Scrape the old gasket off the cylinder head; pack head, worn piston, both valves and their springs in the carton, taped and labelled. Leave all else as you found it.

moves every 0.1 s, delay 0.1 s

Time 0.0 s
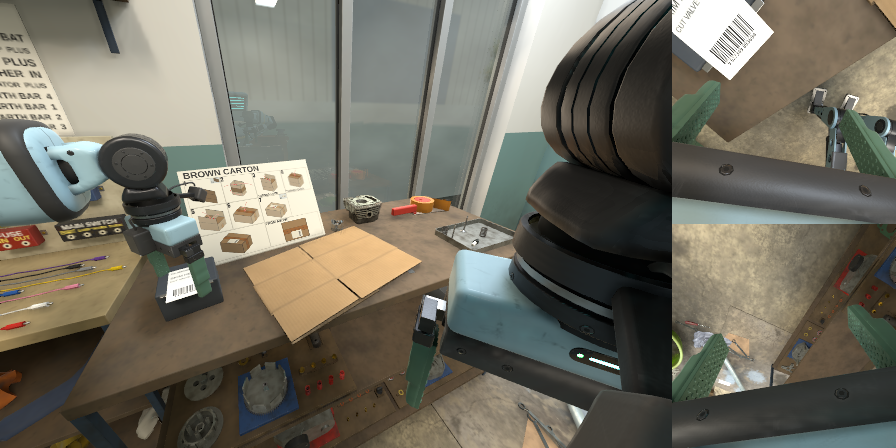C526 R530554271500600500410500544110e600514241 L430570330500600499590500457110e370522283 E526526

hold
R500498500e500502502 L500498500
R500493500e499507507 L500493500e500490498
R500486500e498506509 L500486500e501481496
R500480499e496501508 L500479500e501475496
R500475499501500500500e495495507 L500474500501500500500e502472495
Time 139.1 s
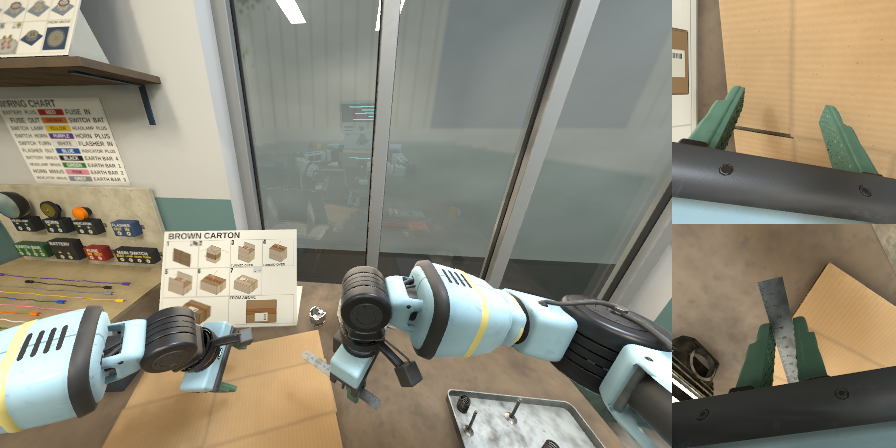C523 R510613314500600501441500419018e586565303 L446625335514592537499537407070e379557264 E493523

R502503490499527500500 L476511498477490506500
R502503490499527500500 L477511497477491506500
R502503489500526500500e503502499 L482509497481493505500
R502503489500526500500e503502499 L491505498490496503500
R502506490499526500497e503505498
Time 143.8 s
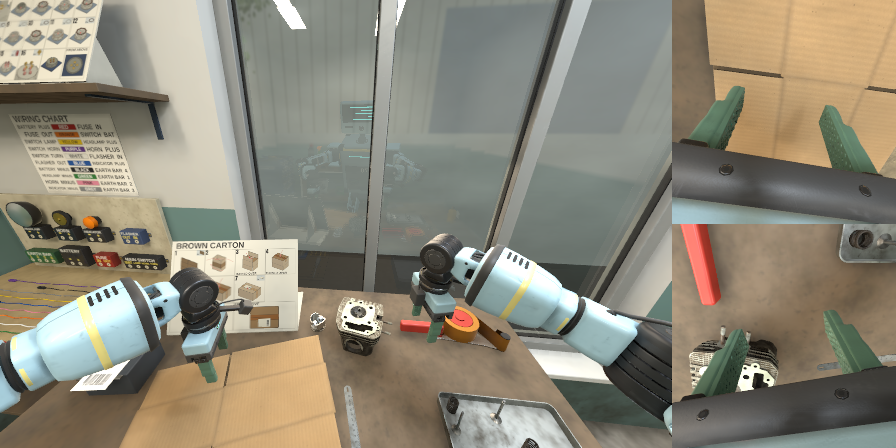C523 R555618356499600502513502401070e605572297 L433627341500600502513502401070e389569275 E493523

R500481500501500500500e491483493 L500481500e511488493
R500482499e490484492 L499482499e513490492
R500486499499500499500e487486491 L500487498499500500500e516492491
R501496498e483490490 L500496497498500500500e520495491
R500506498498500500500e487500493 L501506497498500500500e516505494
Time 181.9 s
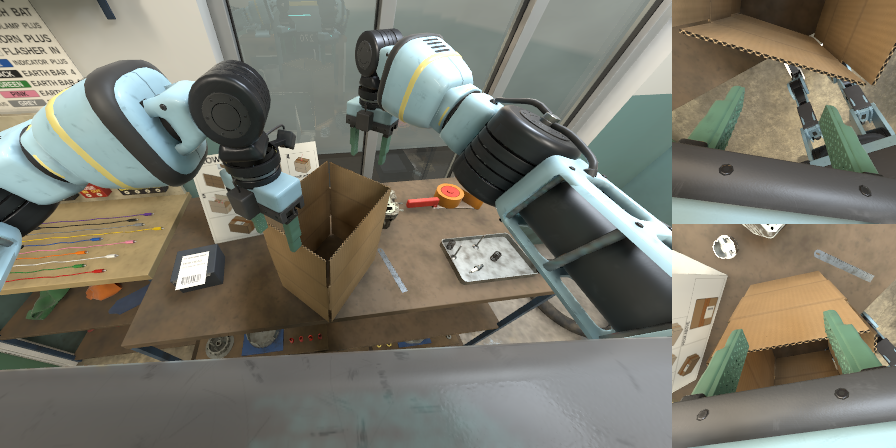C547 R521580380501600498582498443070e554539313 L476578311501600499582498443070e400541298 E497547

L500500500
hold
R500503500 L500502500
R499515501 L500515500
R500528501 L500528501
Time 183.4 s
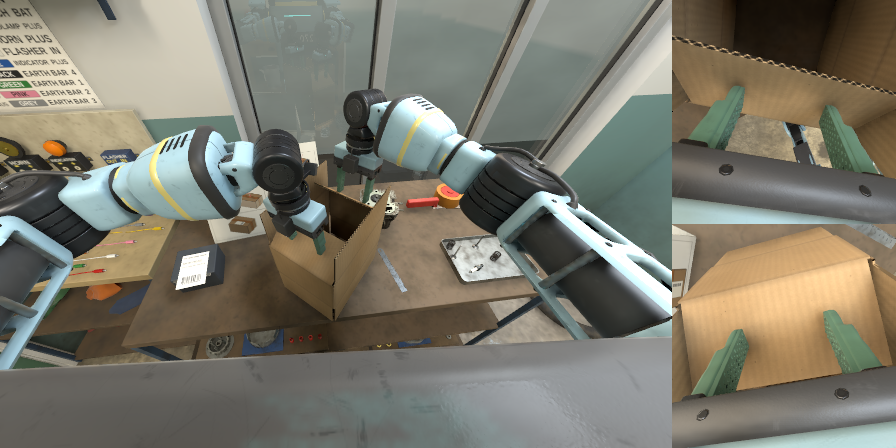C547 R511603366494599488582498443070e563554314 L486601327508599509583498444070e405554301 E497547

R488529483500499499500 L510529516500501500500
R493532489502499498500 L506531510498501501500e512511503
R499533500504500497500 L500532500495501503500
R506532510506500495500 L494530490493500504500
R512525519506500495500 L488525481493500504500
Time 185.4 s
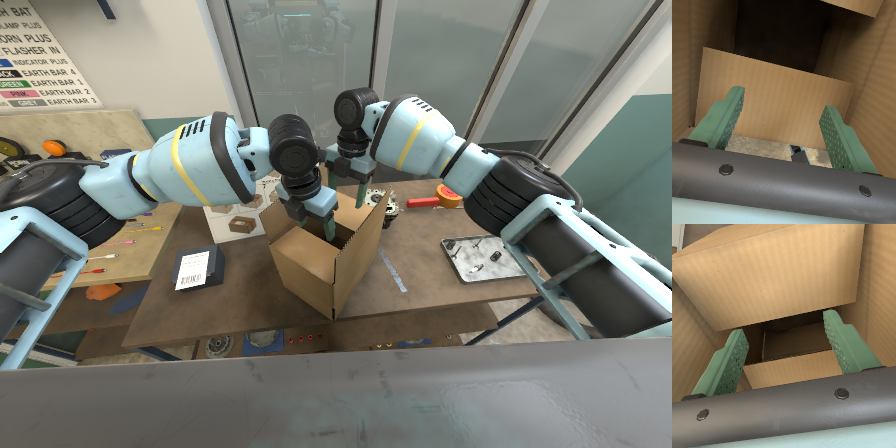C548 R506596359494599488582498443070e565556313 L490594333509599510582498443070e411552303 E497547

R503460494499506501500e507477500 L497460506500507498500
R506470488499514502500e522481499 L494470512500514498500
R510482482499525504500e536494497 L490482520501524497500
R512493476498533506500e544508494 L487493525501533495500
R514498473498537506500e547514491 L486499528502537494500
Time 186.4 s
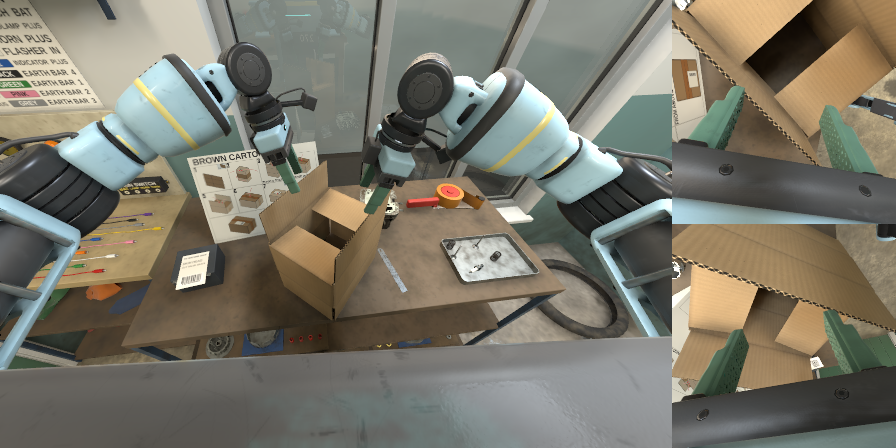C547 R517580338473596504497503400070e597552307 L479578354527596493496493400070e411546303 E497547

R514501476498533505500 L486501523502533495500
R512501479498529505500 L487501520502529496500
R511501482498525504500 L489501518503525497500
R506501489499515502500 L493501511502515498500
R502500496 L498500504501506500500
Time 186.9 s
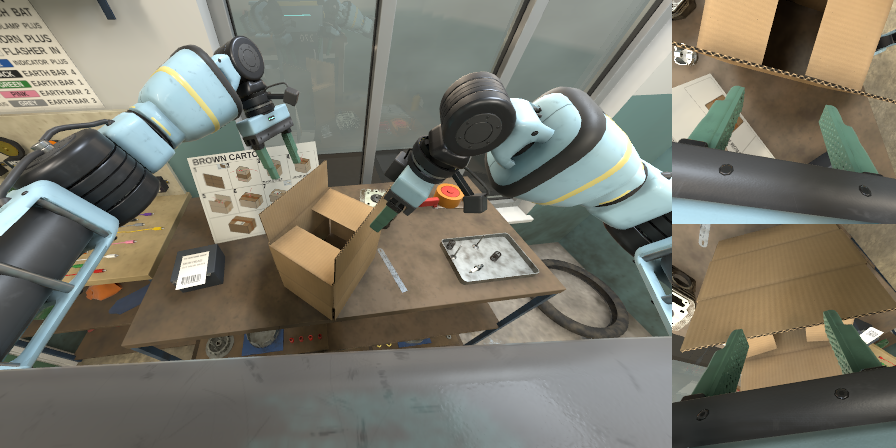C547 R524580327471594518445499417070e610554299 L472578365527594479445498417070e426543307 E497547

hold
hold
R501514502500499500500 L499514500500498500500
R502528504500498500500 L499528499500497500500
R502534505500497500500 L498534499500497500500e488518499
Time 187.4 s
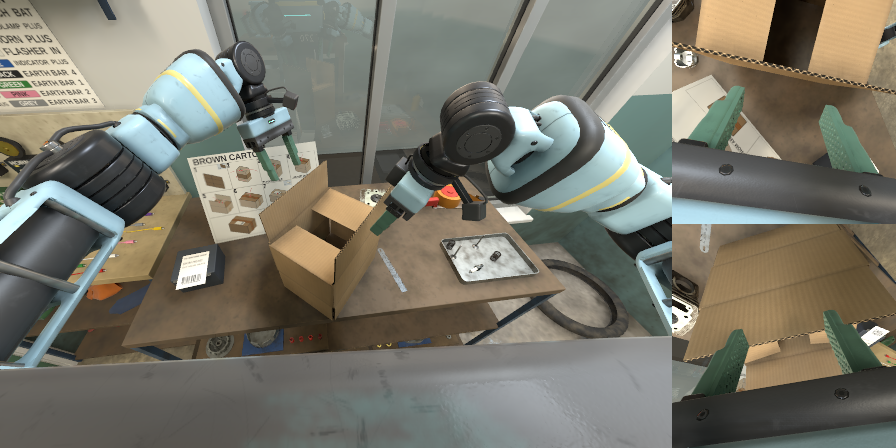C547 R524584327471594518444499417070e611556298 L472582366527594480444498417070e427544307 E497547

R501530506500497500500 L499530499500498500500e490514498
R498525507500498500500 L502526497500498500500
R494520508500498500500 L508520494500498500500
R485508511 L516508490
R477501515e478498514 L523501486
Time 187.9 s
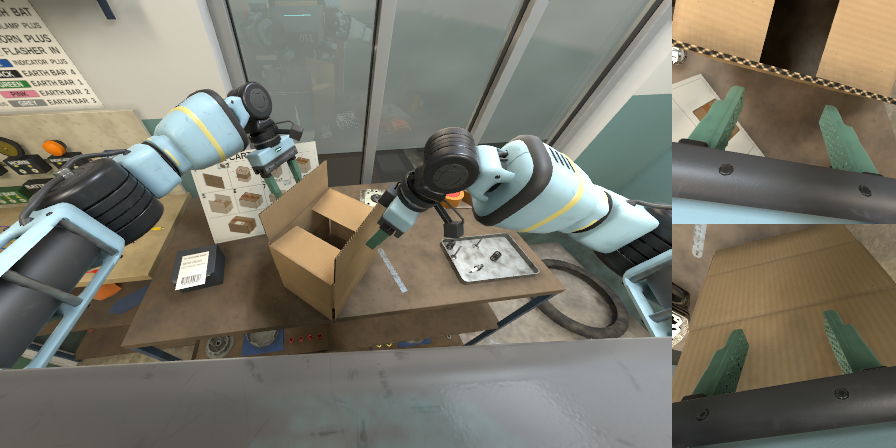C548 R523597331470594516448498414070e611563297 L474596364528594481447498415070e422552306 E497547

R473502516e475498516 L526502484
R473507516 L527508484
R474515516 L528516484
R475519516 L528519484
R476521515 L526522485
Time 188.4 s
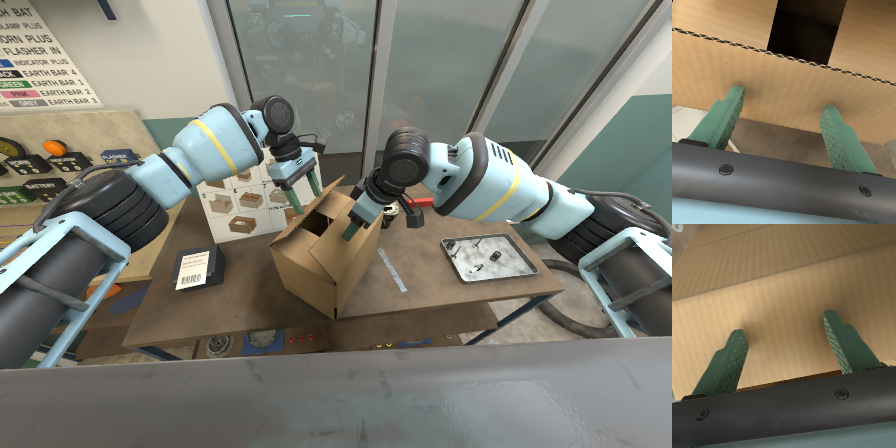C547 R510602339471594516448499415070e599564304 L487600356527595482448499414070e422556306 E497547

R479521513 L523522486499501500500
R487515508 L515516491
R495504502 L506505496
R505486496 L496487502
R512470492 L489471506
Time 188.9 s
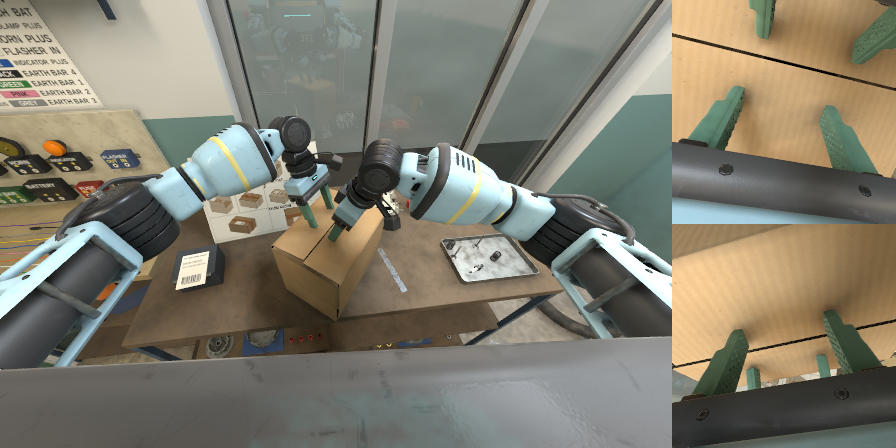C547 R503607343470594517448499414070e591568306 L494605352527594482448499415070e425561305 E497547

R516461490 L485461509e497476502
R517458490 L484457510499500499500e498473502
R517455489 L483454511e500472502
R516458490 L484457510
R510474494 L491473506
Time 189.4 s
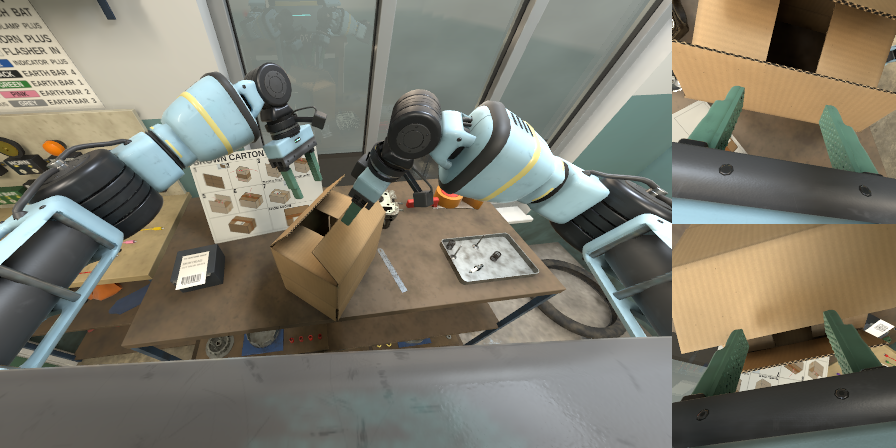C548 R511585338470594517448499414070e597558306 L485583357528594481448498415070e424549306 E497547

R503491498 L497491502
hold
L500500500
hold
R504500499500500500480 L498500498500499500500
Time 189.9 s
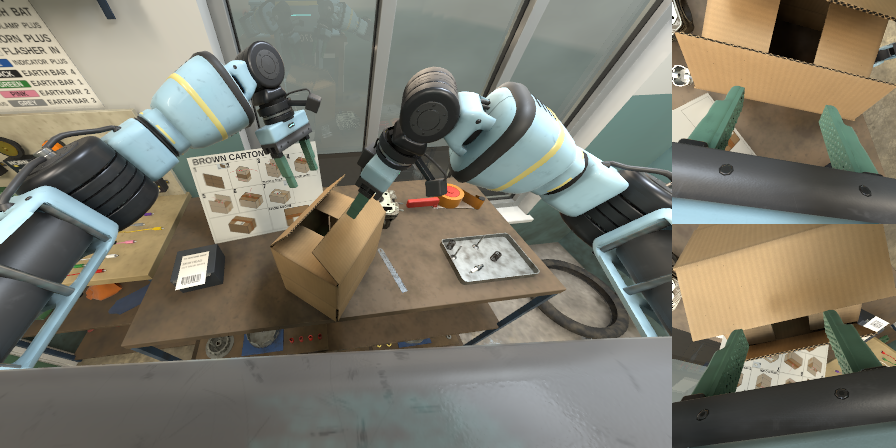C548 R513581337470594517448499414070e599555305 L484579358528594481448498415070e424545306 E497547

R523501500499500499500 L488500492499490502500
R543501502498500498500e531497483 L477500486498481505500
R552502502498501497500e536496478 L472500482498477506500
R554502502498501496500e534497476 L472500480498476506500
R554503502498500496500e532498476 L471500481497476505500
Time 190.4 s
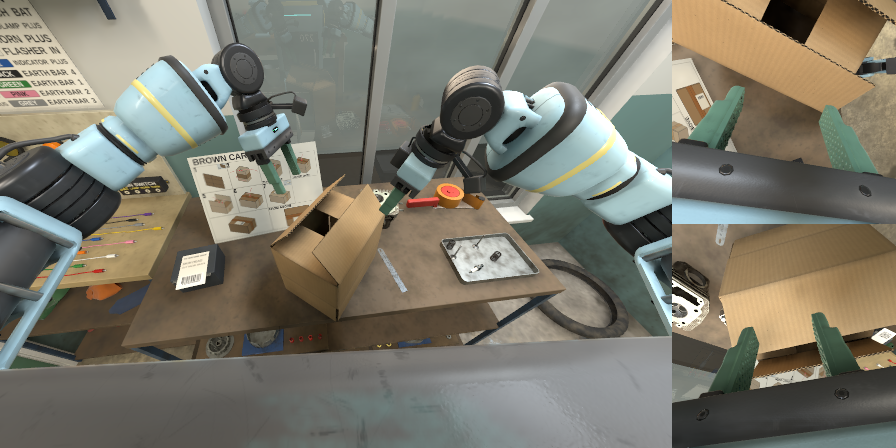C548 R531581337473595515448498415050e610554299 L474579352526596487474494404070e411547304 E497547

R553502502498500497500 L471500482497477505500
R553502502498501497500 L471501481497477506500
R554501502498501496500 L472498481498476506500
R554502501497501496500 L471499481498476505500
R554502502497501496500 L471500481497476505500e473495481
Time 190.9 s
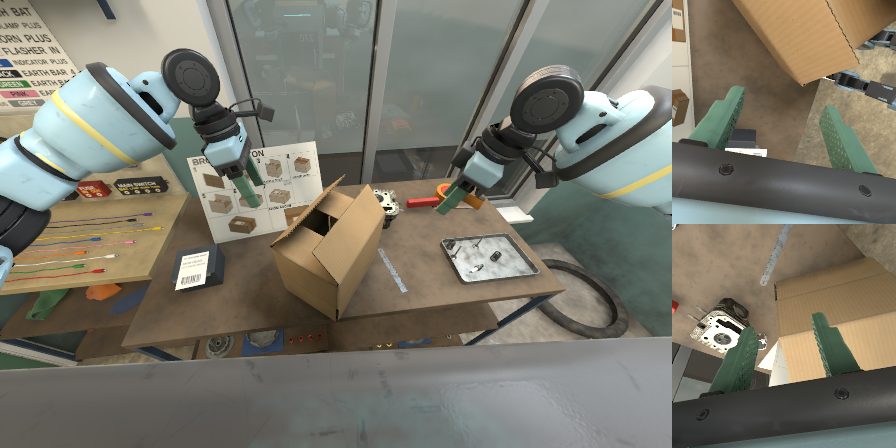C547 R561582338479597511447498415050e626553285 L458579341520598495520491402070e393548295 E497547

R553502502498500496500 L471500481497477505500
R553502502498500496500 L471499481497477506500
R554503502498501496500 L471500480497477506500
R554502502498501496500 L471499481497476506500
R553502502498501496500e510494483 L471499481498476506500
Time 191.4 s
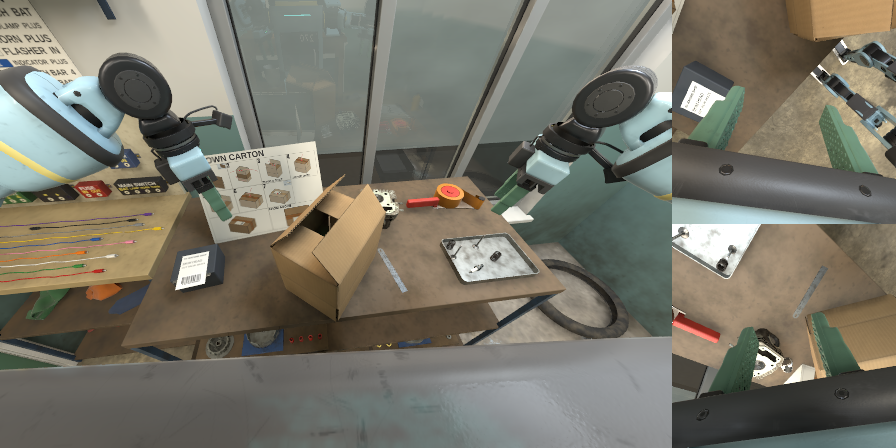C548 R590583339485599507446498416050e635552273 L442579331511599499561492421070e379546284 E497547

R553502502498501496500e508493485 L471499480498476505500
R553501502498500496500 L471500480497477505500
R554501502498500496500 L472499481497478505500
R554503502498501497500 L483501489498487504500
R554502502499501496500
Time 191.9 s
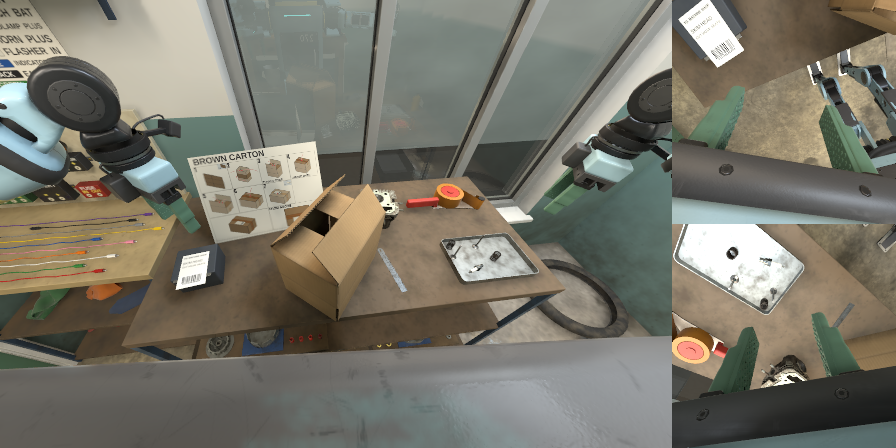C547 R619584340491600503445497416050e639550266 L427578321502600499589497454070e370545273 E497547

R554502502498501496500 L500500500500500500500
R553502502498501496500 L501500500500500500500
R553502502498500496500
R549501502499500496500
R530501502
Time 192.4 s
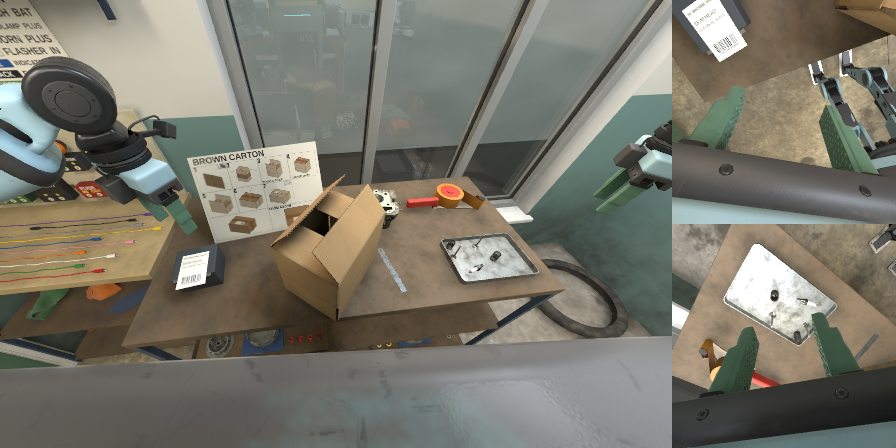C547 R648585341497600499444497417050e638549267 L427578321501600499589498455070e369545272 E497547

R510500501
R500500501500500499500 L499500500
hold
hold
hold
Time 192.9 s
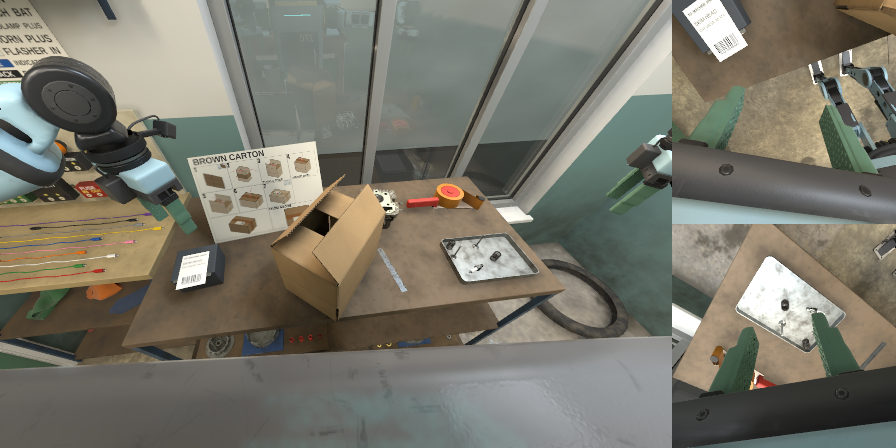C547 R653585341498600499444498417050e638548269 L426578321501600499589498455070e369545272 E497547

R500500501
R500500501
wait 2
B500499502
B499496507
B497491515
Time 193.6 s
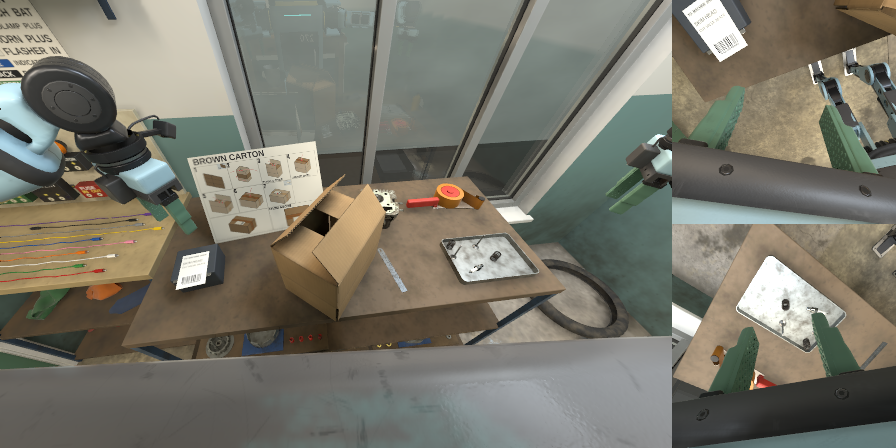C547 R653585342498600499444498417050e637548269 L426578321501600499589498455070e369545272 E497547

R501501500 B496486523
B496481531
B495477538
B494473544
B493470549
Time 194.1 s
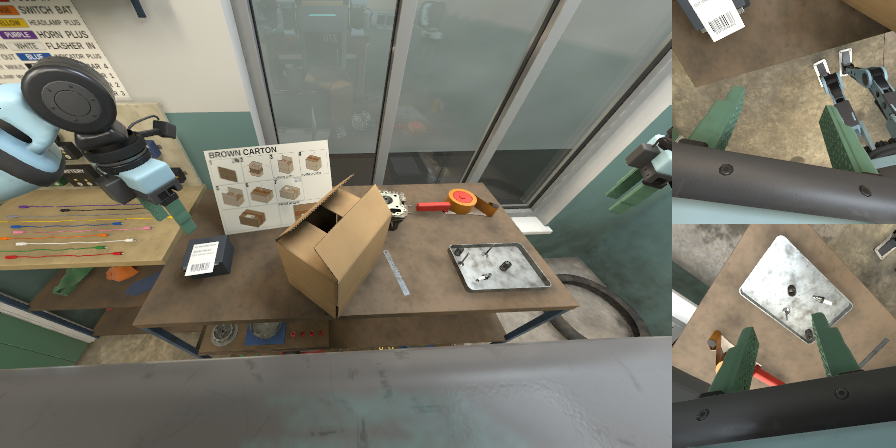C547 R653585342498600499444498417050e637549269 L426578321501600499589498455070e369545272 E497547

B493468553
B493466557
B492464560
B492462561
B492462562
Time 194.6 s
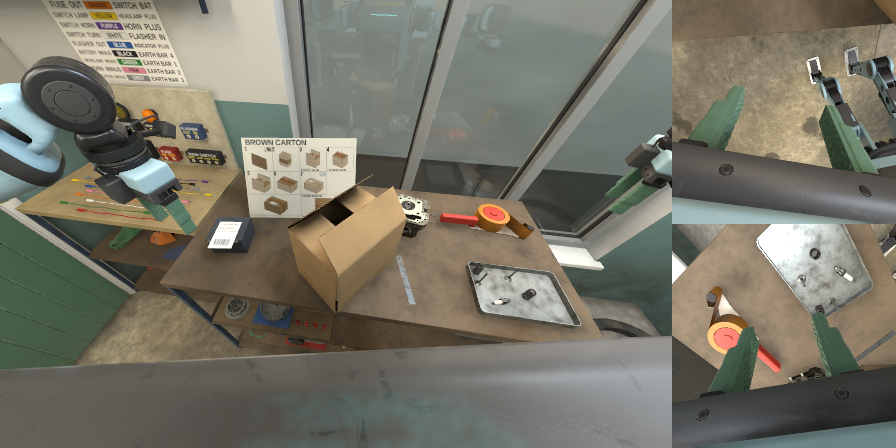C547 R653585342498600499444498417050e637549269 L426578321501600499589498455070e369545272 E497547

B492463561
B493464560
B493465558
B493467554
B493470549
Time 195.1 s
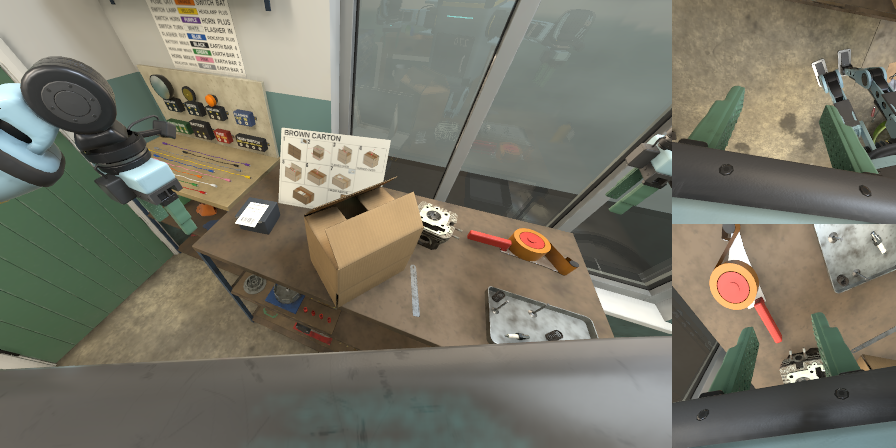C547 R653585342498600499444498417050e637549269 L426578321501600499589498455070e369545272 E497547

B494473544
B495477538
B496482531
B496486524
B497490516
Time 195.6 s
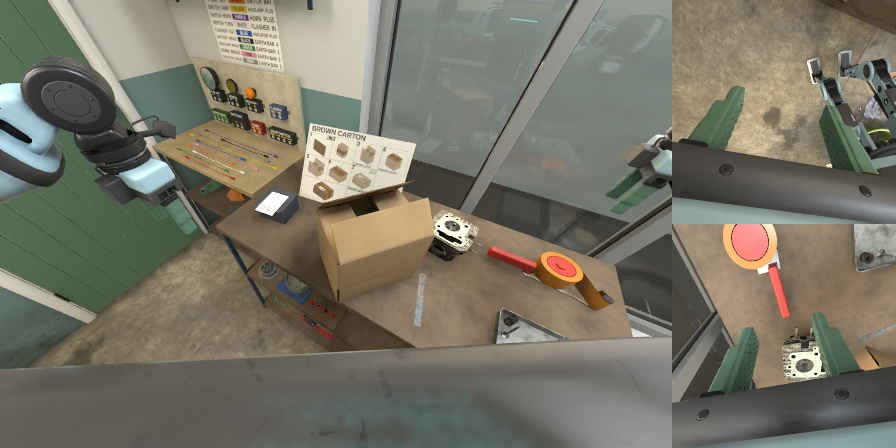C547 R653585342498600499444498417050e637549269 L426578321501600499589498455070e368545272 E497547

B499495508
hold
hold
hold
hold
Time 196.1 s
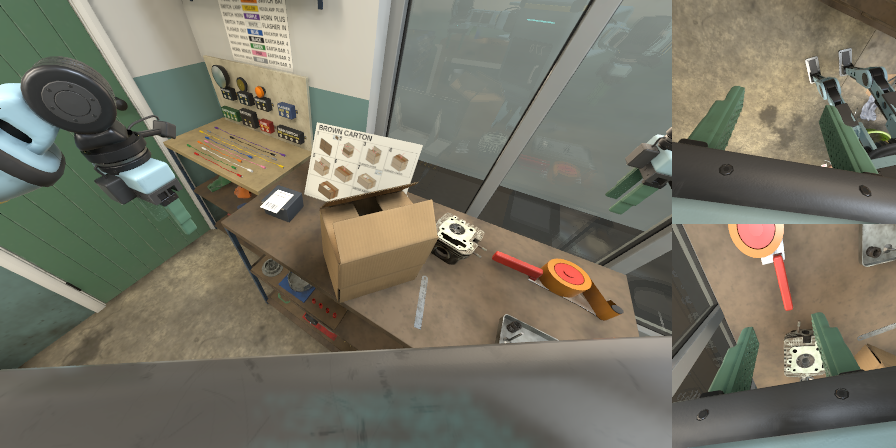C548 R653585342498600499444498417050e637548269 L426578321501600499589498455070e369545272 E497547

hold
hold
hold
hold
E490495
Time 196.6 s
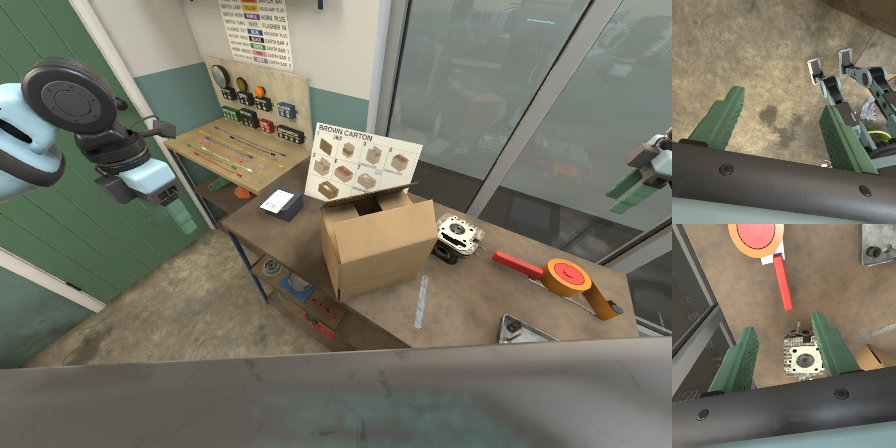C548 R653585342498600499444498417050e637549269 L426578321501600499589498455070e369545272 E497547

E466484
E437471
E419463
E423465
E448476
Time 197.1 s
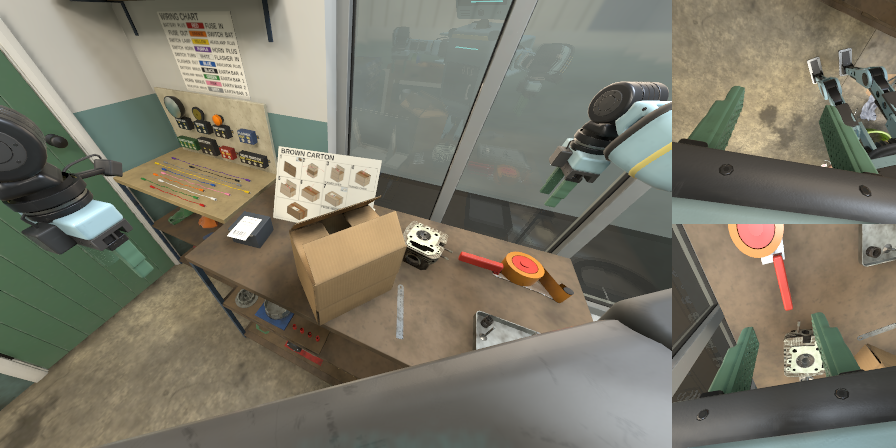C542 R626587370499600499463498407050e626550296 L409580303501600499597498474070e363546243 E485542

hold
hold
hold
hold
hold
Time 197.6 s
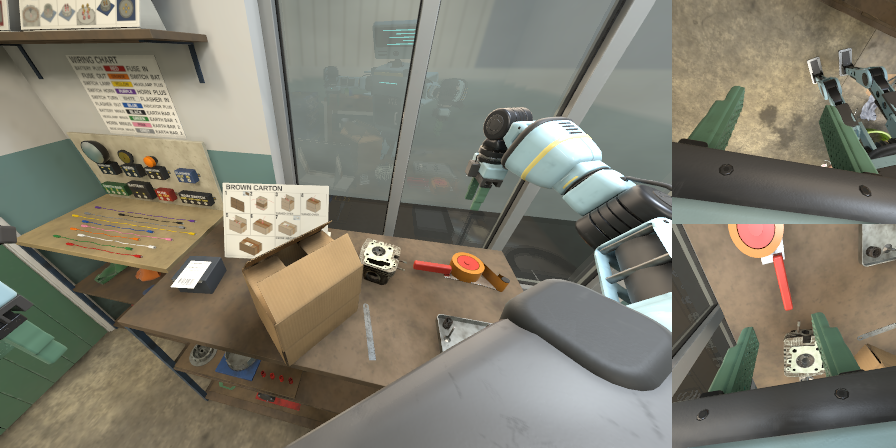C537 R599589390499600498480498402050e612552317 L397582284502600499600498492070e363548217 E475537

hold
R501520500
R502540500
R503549499501501500500
R503548499
R503548499
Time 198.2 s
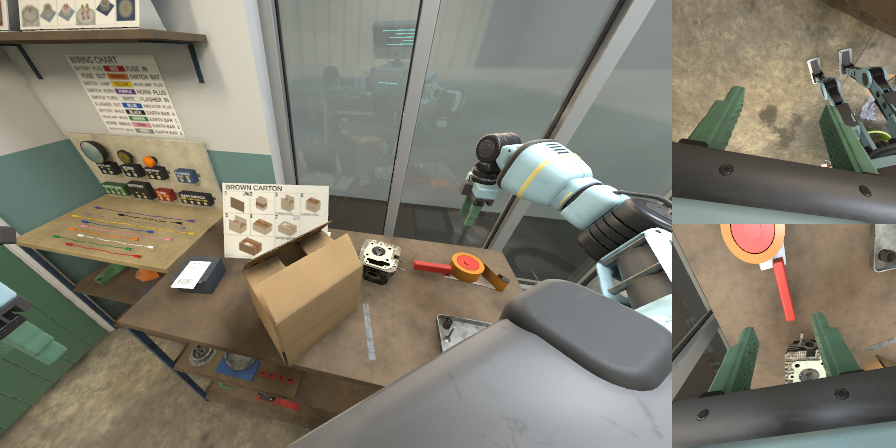C537 R600606389499600499479499402050e614556315 L397582284502600499600498492070e363548217 E475537

R503547500501501499500
R502548500
R502548499
R501548499
R500544500e492513504
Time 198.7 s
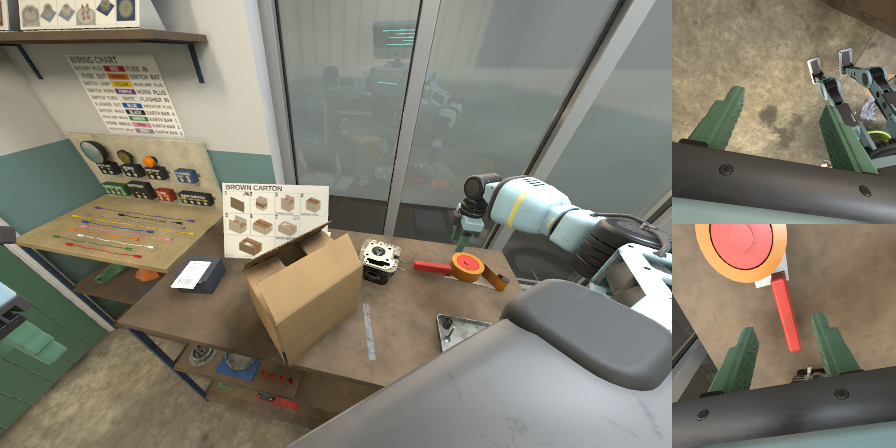C537 R601632389500600500478500402050e614564314 L397582284502600499600498492070e363548217 E475537

R500528500
hold
R500500500
hold
R500503500
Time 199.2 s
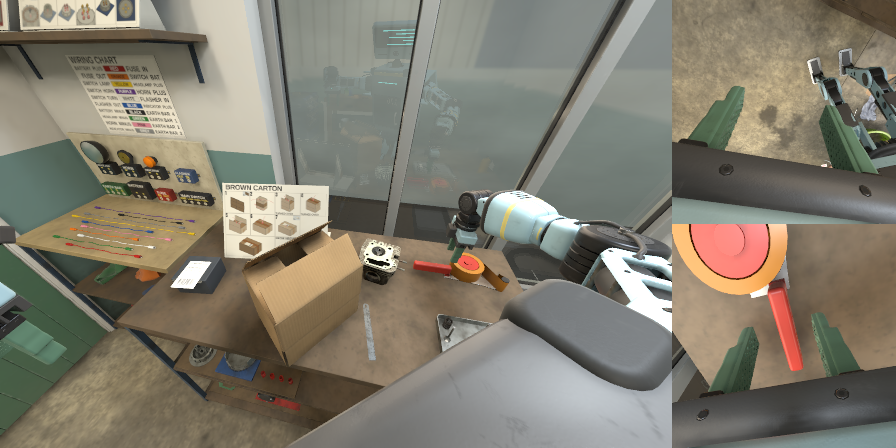C537 R601642389500600500478500402050e612568315 L397582284502600499600498492070e363548217 E475537

R501521502
R502539504500499500500
R502544503
R502540502
R501533501
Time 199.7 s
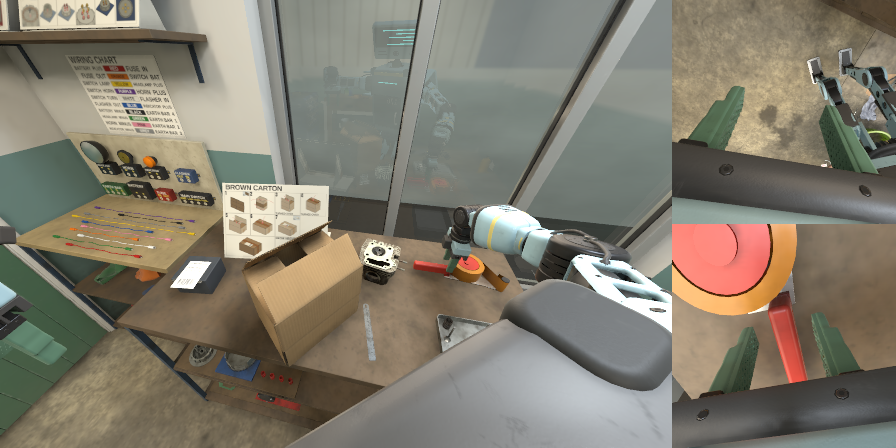C537 R602657390500600500479500402050e606575317 L397582284502600499600498492070e363548217 E475537

R500527500
R500515500
R500505500
hold
R500500500500500499460
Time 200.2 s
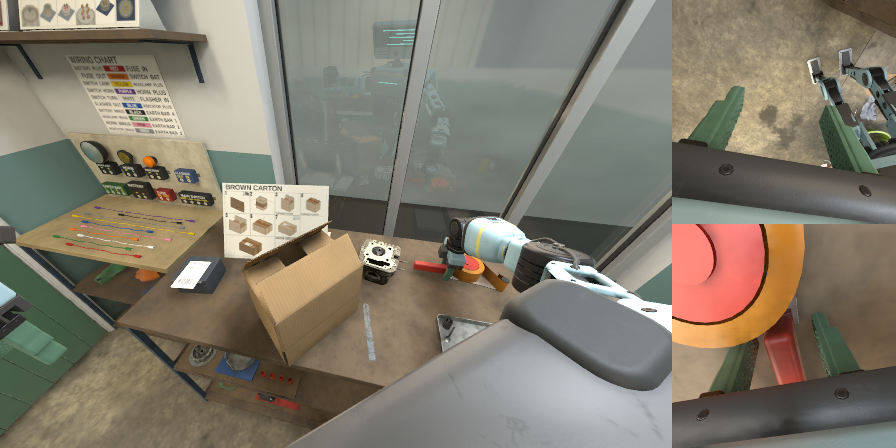C537 R602666390500600500479500402050e598581319 L397582284502600499600498492070e363548217 E475537

R500500500500500499460
R500500500500500500460
R500500500500500500469
hold
hold
hold
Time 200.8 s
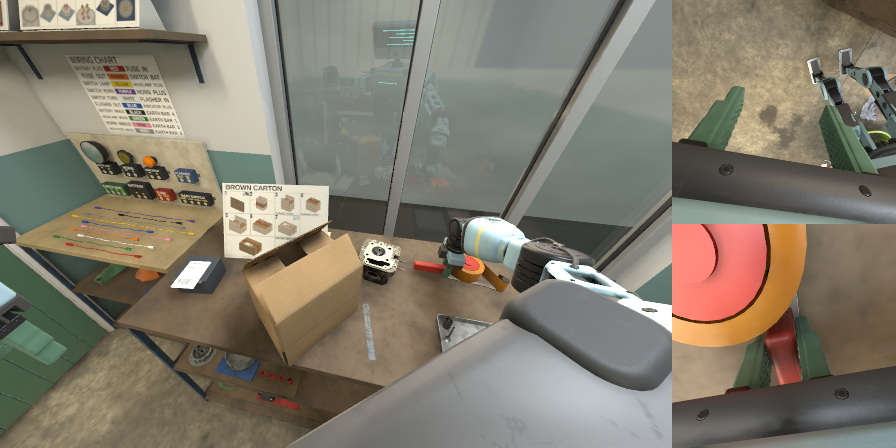C537 R602666390500600500480500402022e598581319 L397582284502600499600498492070e363548217 E475537

hold
R500481501 L518500514503502500526
R500461501 L536499528506503500500
R503450501501500500500 L544499533507503499500
R501449500e522473494 L543500533507503499500
R500445500 L542500532507504499500
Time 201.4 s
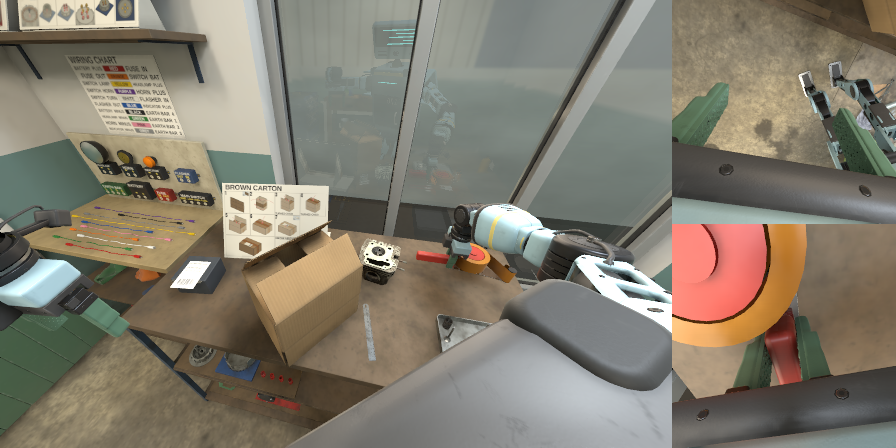C537 R602651390500600500480500402022e606574317 L412582295503600507599498488096e366549227 E475537

R500444500 L541499532507504500500
R501444500 L541500533507504499500e520497535
R501443500 L543499533508504499500
R500443500 L542499532508503499500
R500444499 L539499530507503500500
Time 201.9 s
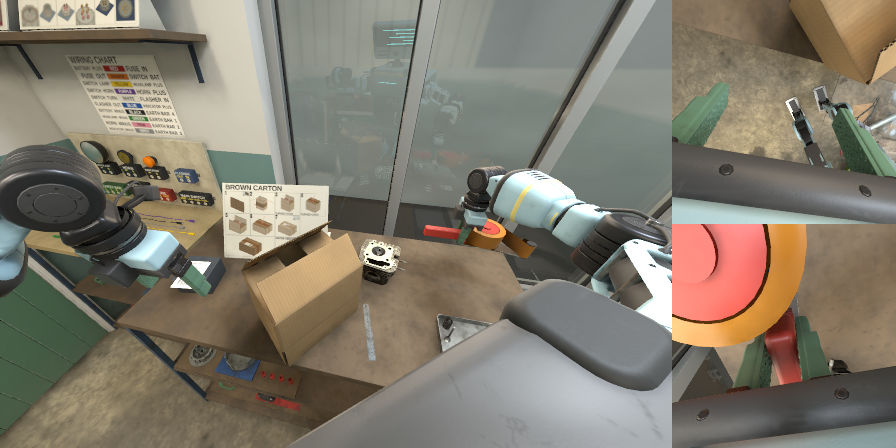C537 R602621390500600500479500402022e614562314 L436581313505598520598499480096e377548247 E475537

R499445500 L524500519505502500500
R496447500
R487452498501500501500
R479458497502500502500e499487502
R471465497505500506500
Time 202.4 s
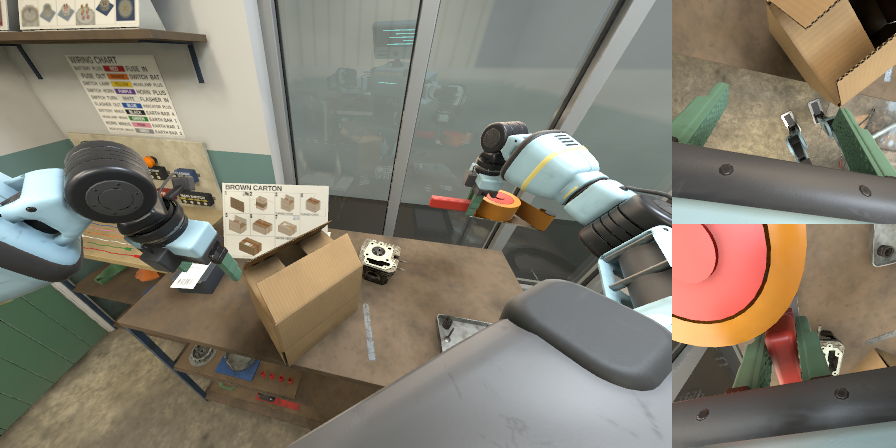C537 R598594390498600501479501402022e614555315 L444581319505597525598500478096e384548256 E475537

R462470498509501511500
R454476497510502513500
R448480496510501513500
R444481495510501513500
R444481495511502514500
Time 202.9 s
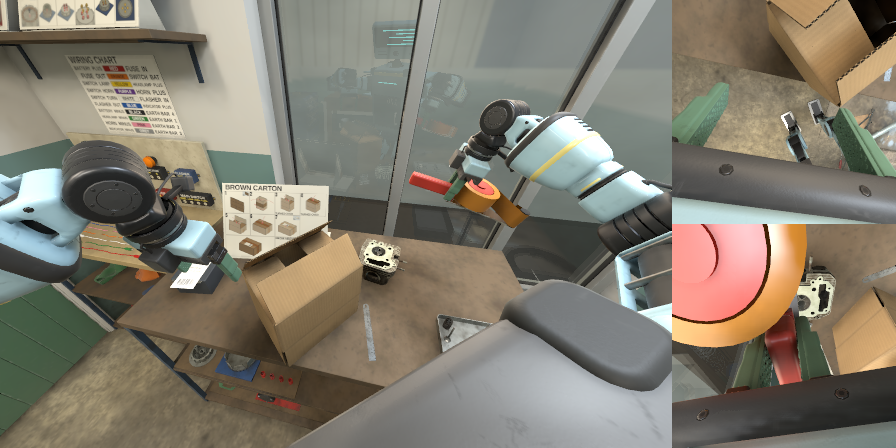C537 R575581388477596518476512404022e617552312 L444581319505597525598500478096e383548256 E475537

R445481496511502514500
R446480496510501513500
R445480495510501513500
R445480495511501513500e497500503
R445480495511501514500
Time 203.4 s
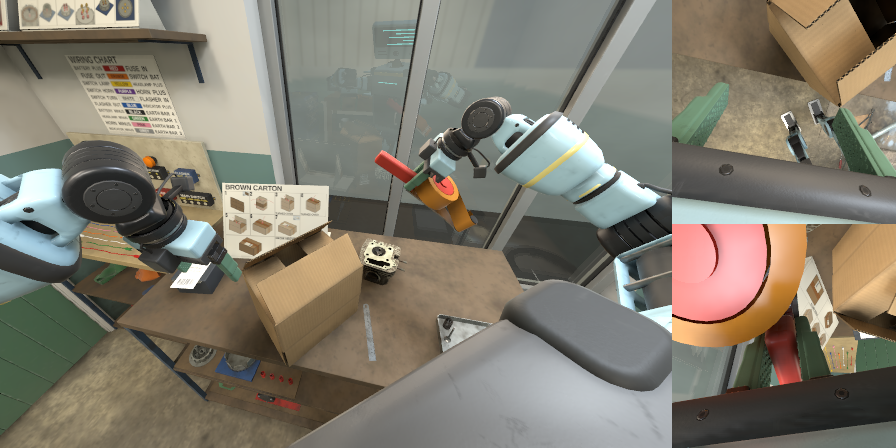C537 R545571386455582536468523408022e618554312 L444581319505597525598500478096e383548255 E475537

R445480495511502514500
R445481495511502513500
R446479495511501513500
R446479494510501513500
R446479494510502513500
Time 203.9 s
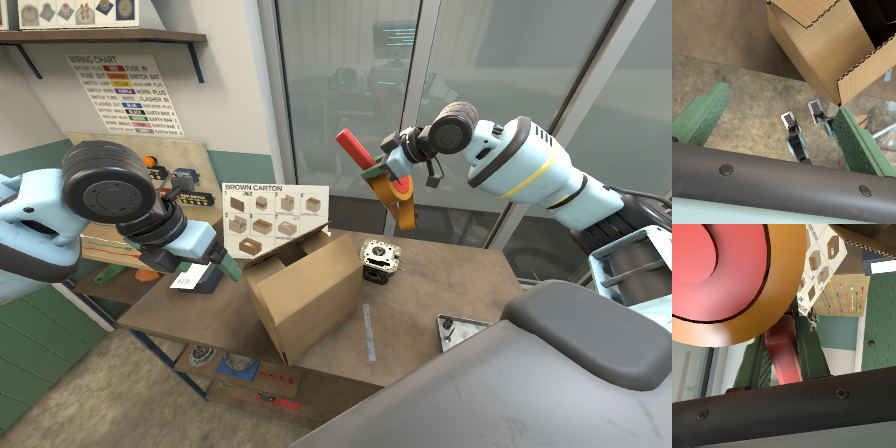C537 R516561383438559552458531415022e612556316 L444581319505597525598500478096e383548255 E475537

R447480494511502514500
R447480494511501514500e471510516
R447479494511501513500
R448478494511502513500
R448481494510502513500
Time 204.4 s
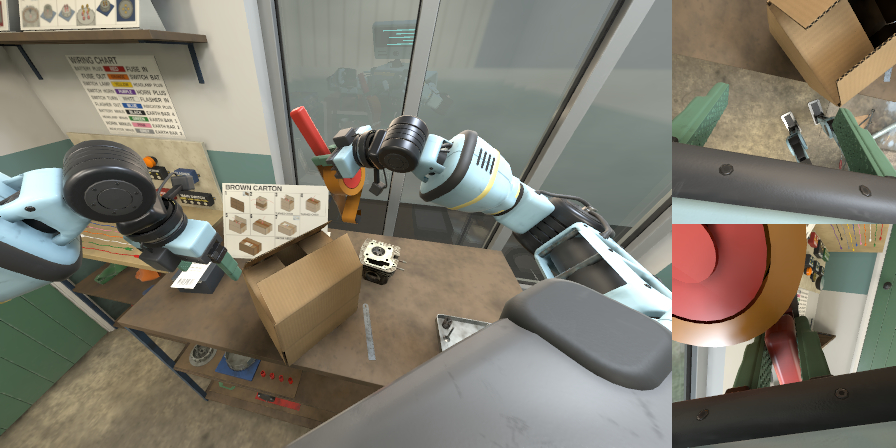C537 R486550381428531563447535423022e596562326 L444581320505597526598500478096e383548256 E475537

R448480494510502513500
R449480494511502513500 L500499500
R453481494510502513500
R471488496506501508500
R490495498
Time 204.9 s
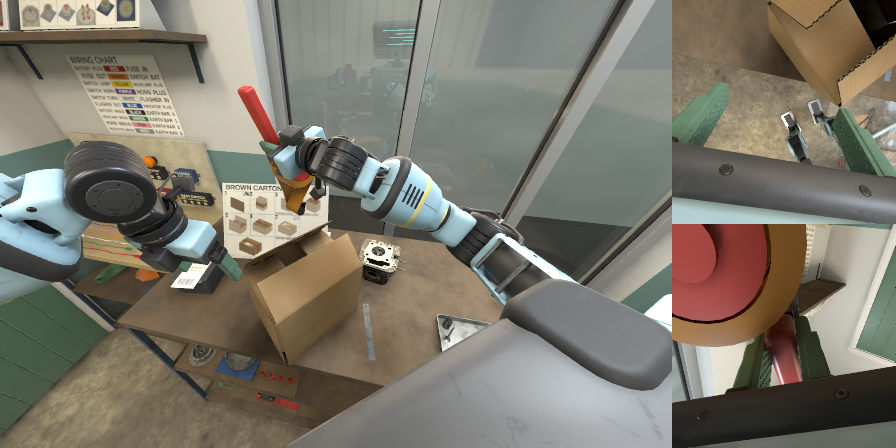C537 R460540377426501567437533430022e571574332 L444582320505597525598500478096e384548256 E475537

hold
hold
R500500500501500499500
hold
hold
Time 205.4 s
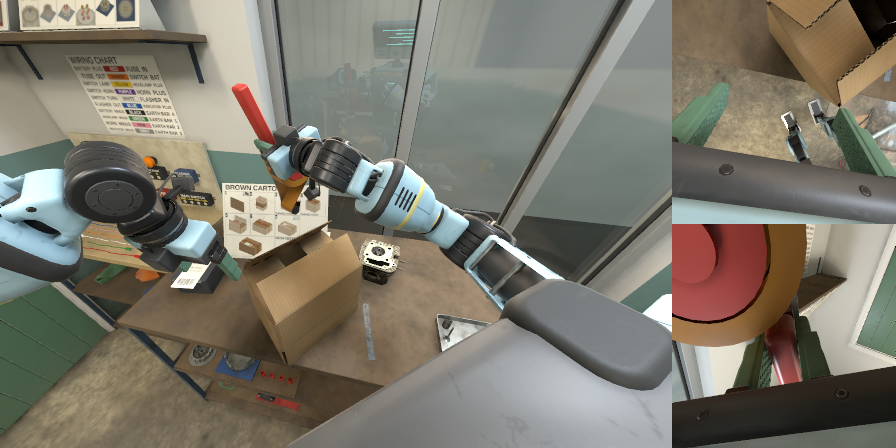C537 R459540377426500568436534431022e568575332 L444582320505597525598500478096e383548256 E475537

L499500499
hold
hold
hold
B500501497
B501505489
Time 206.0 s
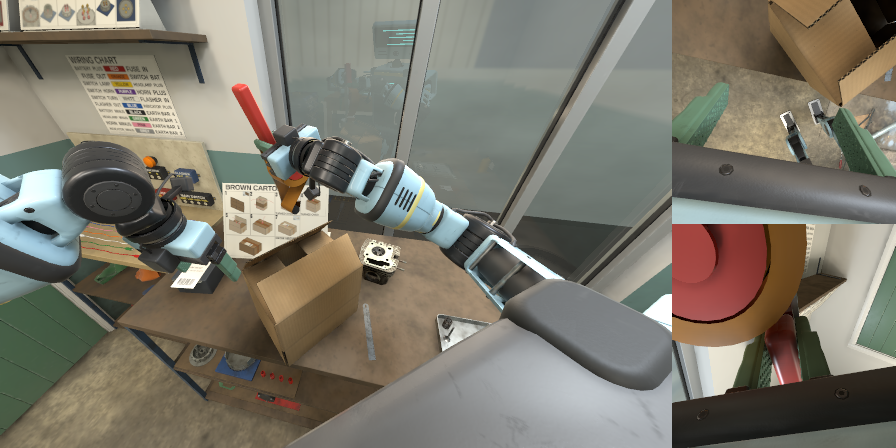C537 R459540377426500568436534431022e568575332 L444582320506597525598500478096e383548255 E475537

L500500500 B503511477
B505518464
B507523453
B508527444
B509530437
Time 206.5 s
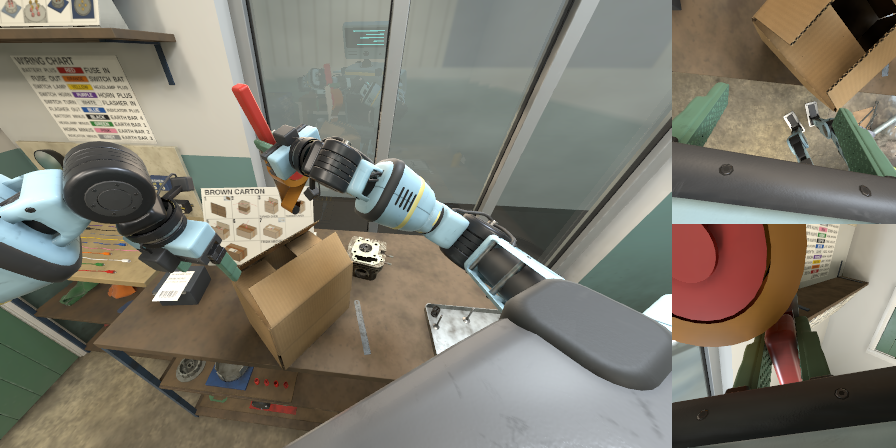C537 R459540377426501568436534431022e567575334 L444582320505597525598500478096e384548253 E475537

B510532431
R499499500501500500500 B511534428
B511535426
B511534426
B510533430
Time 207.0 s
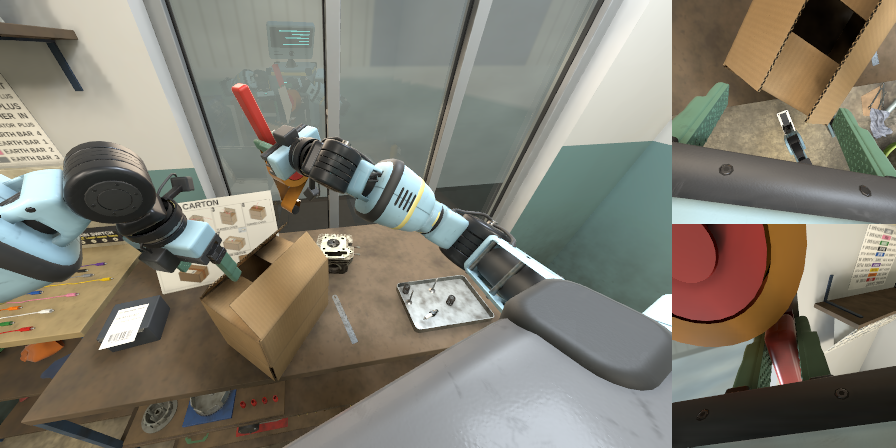C537 R459540377426500568436534431022e566575334 L444582320506597525598500478096e384548253 E475537

B509530436
B508527443
B507523451
B505518462
B503512474
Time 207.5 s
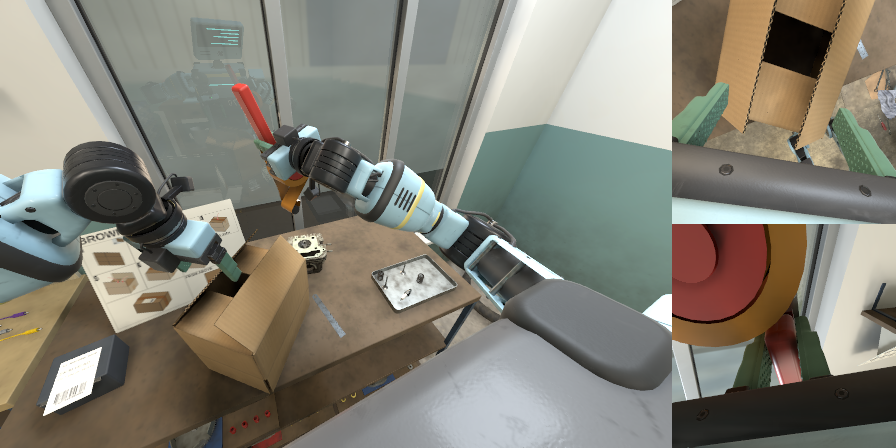C537 R459540377426500568436534431022e567575333 L444582320506597525598500478096e384548254 E475537

R502499500 B502506486
hold
hold
hold
hold
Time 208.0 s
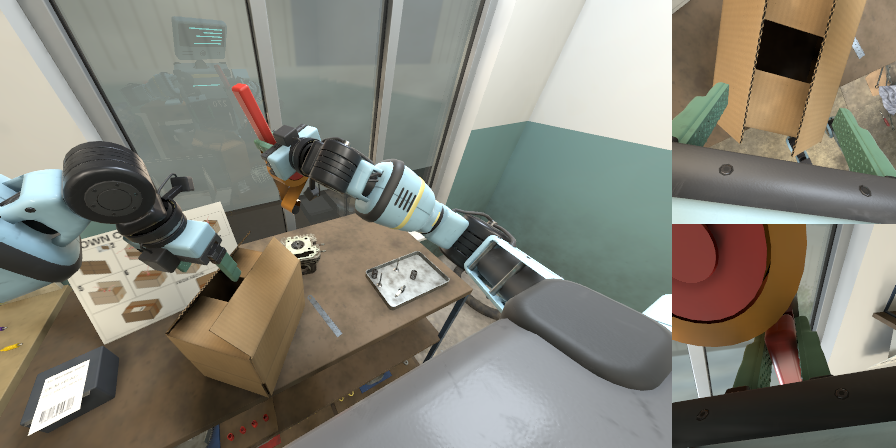C537 R459540377426500568436534431022e567575332 L444582320505597525598500478096e383548255 E475537

hold
E509501
E533502
E565504
E593505
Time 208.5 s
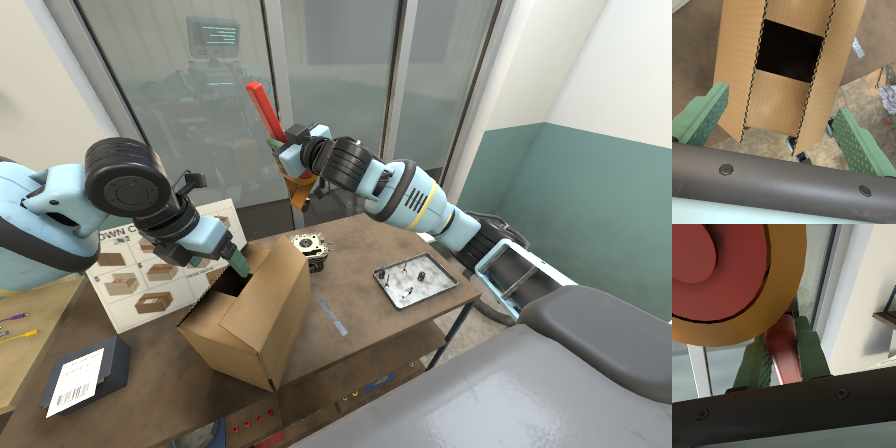C537 R470540380432500573431534436022e575575327 L450581324507597525596500471096e385548264 E479537

E604506
E595506
E566504
hold
hold
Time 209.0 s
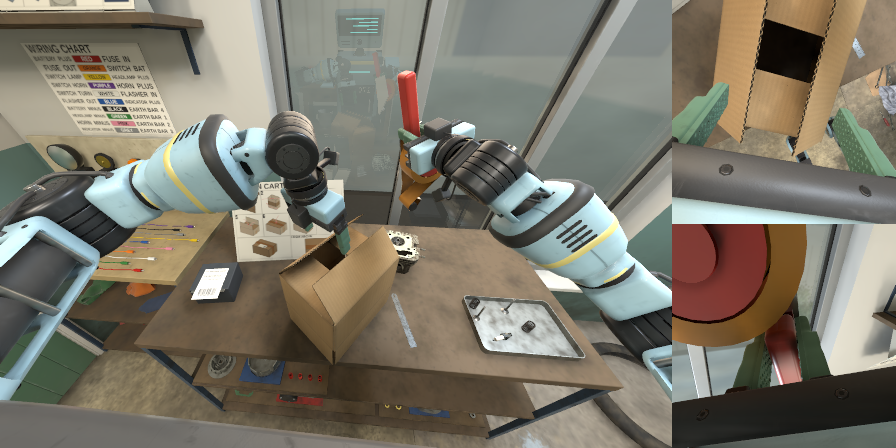C539 R541539378472500596410534474022e611574283 L499581336518597519572500431096e414547312 E506539

hold
hold
hold
hold
R502521502500497502500 L500518500500500500506
R504541505499494504500 L499535501
